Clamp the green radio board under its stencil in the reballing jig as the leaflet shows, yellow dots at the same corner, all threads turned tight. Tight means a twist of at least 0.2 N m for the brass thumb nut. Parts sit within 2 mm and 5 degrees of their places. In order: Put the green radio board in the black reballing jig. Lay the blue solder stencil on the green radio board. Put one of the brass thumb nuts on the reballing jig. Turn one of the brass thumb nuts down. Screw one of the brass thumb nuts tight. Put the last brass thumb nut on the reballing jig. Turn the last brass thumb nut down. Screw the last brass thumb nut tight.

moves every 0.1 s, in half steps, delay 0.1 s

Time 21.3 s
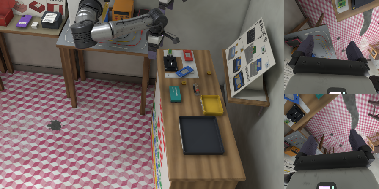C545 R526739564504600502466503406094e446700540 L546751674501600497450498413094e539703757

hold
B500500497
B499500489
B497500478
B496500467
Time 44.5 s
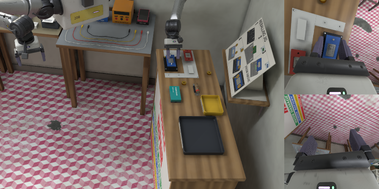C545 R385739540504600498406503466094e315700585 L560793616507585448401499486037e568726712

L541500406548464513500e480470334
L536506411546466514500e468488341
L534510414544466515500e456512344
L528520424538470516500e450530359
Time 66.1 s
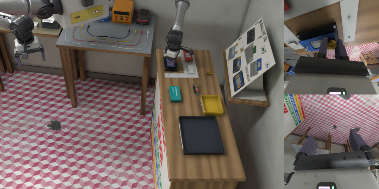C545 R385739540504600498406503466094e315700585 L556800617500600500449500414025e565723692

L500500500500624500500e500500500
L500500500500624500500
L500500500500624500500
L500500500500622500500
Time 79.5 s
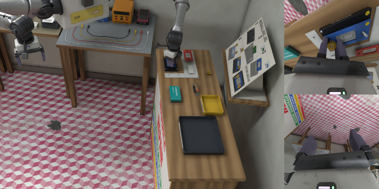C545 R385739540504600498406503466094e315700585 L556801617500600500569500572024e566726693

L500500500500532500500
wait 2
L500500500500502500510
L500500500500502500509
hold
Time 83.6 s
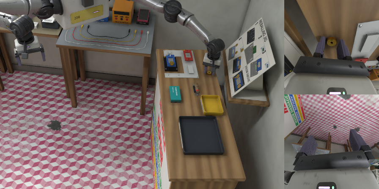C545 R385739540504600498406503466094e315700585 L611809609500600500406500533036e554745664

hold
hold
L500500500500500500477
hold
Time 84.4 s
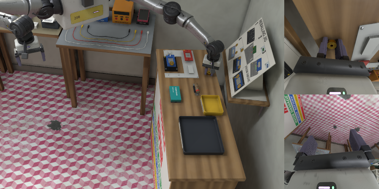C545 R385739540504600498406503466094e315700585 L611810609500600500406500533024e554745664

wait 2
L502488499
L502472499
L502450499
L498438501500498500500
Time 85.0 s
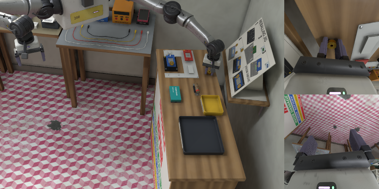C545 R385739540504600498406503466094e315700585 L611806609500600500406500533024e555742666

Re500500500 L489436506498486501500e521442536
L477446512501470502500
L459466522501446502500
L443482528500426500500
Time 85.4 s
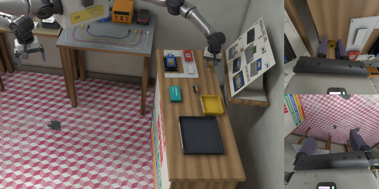C545 R385739540504600498406503466094e315700585 L608794610500600501402500519024e560730676

L433490536500412500500
L430492535498406501500
L428492536498402501500
L424494536501400502500e508466557
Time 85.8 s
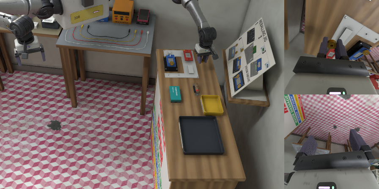C545 R385739540504600498406503466094e315700585 L597792616501600500406501466024e564724688

L423496538501396502500e504464550
L423500538501394502500e502470546
L421502539500394500500e502476542
L421506539500392500500e501480540
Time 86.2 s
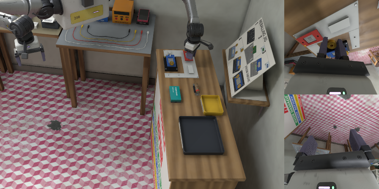C545 R385739540504600498406503466094e315700585 L581791624500600500453500412024e565717699

L421508539500392500500e501488536
L421512539501394502500e505516540
L424512536501398502500e510548549
L441512529500418500500e509548538
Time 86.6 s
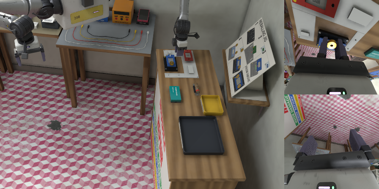C545 R385739540504600498406503466094e315700585 L565793632500600500526500403024e566715708

L461514521500444500500e504526520
L481510508500472500500e501504506
L495508503
L500502500
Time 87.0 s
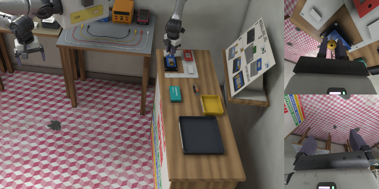C545 R385739540504600498406503466094e315700585 L556796637500600500564500423024e567721713

hold
hold
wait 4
L500504500
L500508500
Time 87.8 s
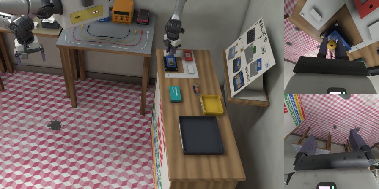C545 R385739540504600498406503466094e315700585 L556796637500600500564500423024e567721713

L500510500
L500510500
L500514500
L500516500
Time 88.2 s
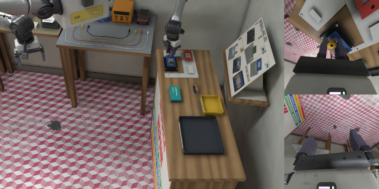C545 R385739540504600498406503466094e315700585 L556798637500600500564500423024e567722712

L500512500
hold
hold
L500502500500546500500
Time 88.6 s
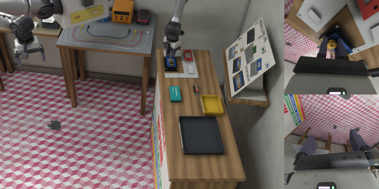C545 R385739540504600498406503466094e315700585 L556800637500600500564500423024e567723712

L501502502500596500500e500502500
L501502502500620500500
L501502502500624500500e499496498
L501502502500624500500
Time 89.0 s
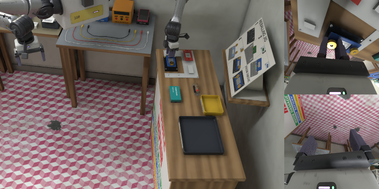C545 R385739540504600498406503466094e315700585 L556800637500600500506500400024e567723712

L501502502500624500500
L503502501500624500500
L502502499500624500500e500498500
L502502499500622500500
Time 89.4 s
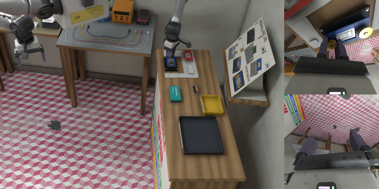C545 R385739540504600498406503466094e315700585 L556800637500600500435500424024e567724712

L502502499500622500500
L502502499500624500500e500498500
L502502499500624500500
L502502499500624500500
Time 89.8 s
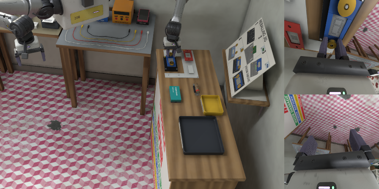C545 R385739540504600498406503466094e315700585 L556800637500600500400500500024e567723712

L502502499500624500500
L502502499500622500500e500500496
L501502497500622500500
L499502498500624500500
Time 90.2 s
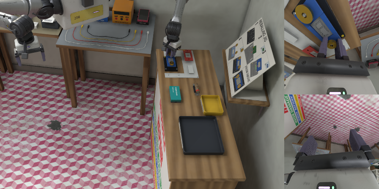C545 R385739540504600498406503466094e315700585 L556800637500600500444500583024e567723712

L499502498500624500500e500500500
L499502498500622500500
L499502498500622500500e500500496
L499504498500624500500
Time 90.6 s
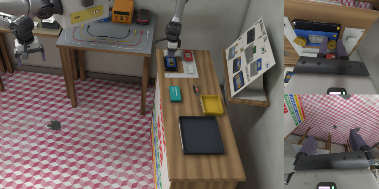C545 R385739540504600498406503466094e315700585 L556800637500600500527500596024e567724712

L500504500500624500500e500500496
L500504500500622500500
L500504500500614500510
L500504500500574500508e500498500
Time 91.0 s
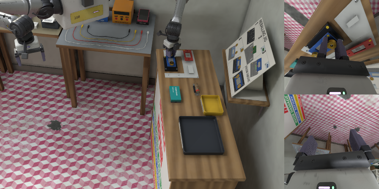C545 R385739540504600498406503466094e315700585 L556800637500600500586500551024e567724712

L500504500500530500500
hold
L500500500500492500500
L500498500499450498500
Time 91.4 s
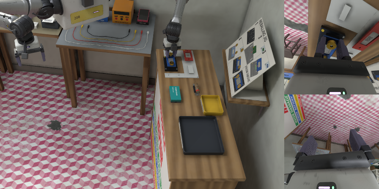C545 R385739540504600498406503466094e315700585 L556801637500600500598500520032e567724712

L500498500499406498500
L499500503500382500500e499496498
L499500503500378500500
L500498500500378500500
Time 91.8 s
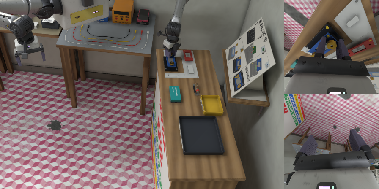C545 R385739540504600498406503466094e315700585 L556800637500600500566500575032e567723712

L500498500500376500500
L500500500500376500500e500498500
L500500500500378500500
L499500498500378500500
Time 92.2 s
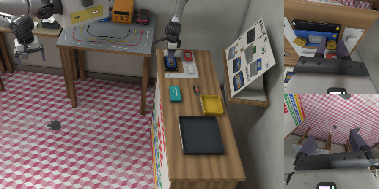C545 R385739540504600498406503466094e315700585 L556800637500600500484500599032e567723712

L500500500500378500500e500498500
L500500500499376498500
L500498500499376498500
L500500500500376500500e500498500
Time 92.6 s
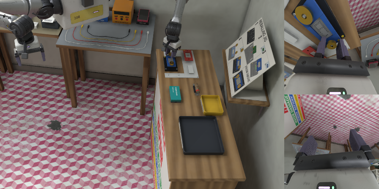C545 R385739540504600498406503466094e315700585 L556800637500600500414500551032e567724712

L500500500500378500500
L500500500500378500500
L500500500500378500500e500496504
L500500500500376500500
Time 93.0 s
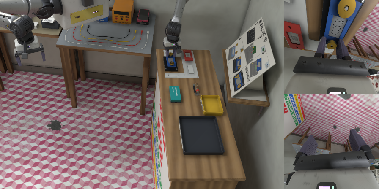C545 R385739540504600498406503466094e315700585 L556800637500600500405500467032e567723712

L500498500500376500500
L500500500500378500500e500500500
L500500500500378500500
L500500500500378500500
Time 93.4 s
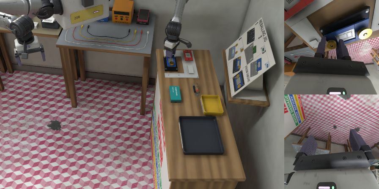C545 R385739540504600498406503466094e315700585 L556800637500600500464500407032e567723712

L500500500500376500500e500500500
L500500500502378499500
L500498500502386499481e499494494
L500500500500426500500
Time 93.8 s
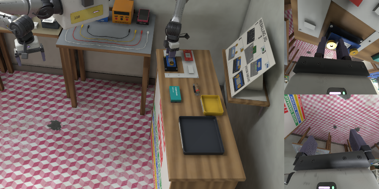C545 R385739540504600498406503466094e315700585 L556800637500600500548500412032e567723712

L500498500500470500500
L500500500
L500500500500500500500
hold
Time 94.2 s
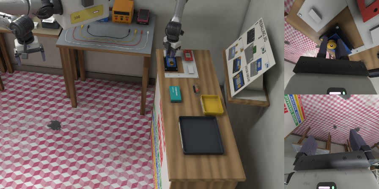C545 R385739540504600498406503466094e315700585 L556800637500600500567500426024e567723712

L500500500500508500500
L500500500500548500500
L500500500500594500500
L500500500500618500500e500498500
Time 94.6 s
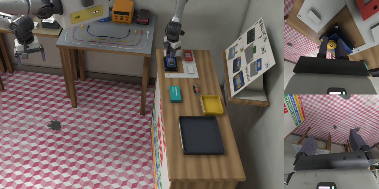C545 R385739540504600498406503466094e315700585 L556800637500600500549500413024e567723712

L500500500500622500500
L500500500500622500500
L500500500500622500500e500502500
L500500500500624500500
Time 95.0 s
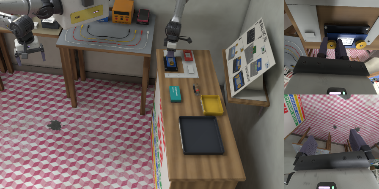C545 R385739540504600498406503466094e315700585 L556800637500600500476500403024e567723712

L500500500500624500500e499494498
L500500500500624500500
L500500500500624500500
L500500500500622500500
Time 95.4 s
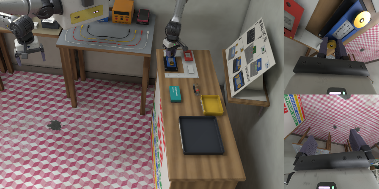C545 R385739540504600498406503466094e315700585 L556800637500600500410500457024e567723712

L500500500500622500500e500498500
L500500500500624500500
L500500500500624500500
L500500500500622500500e500502500
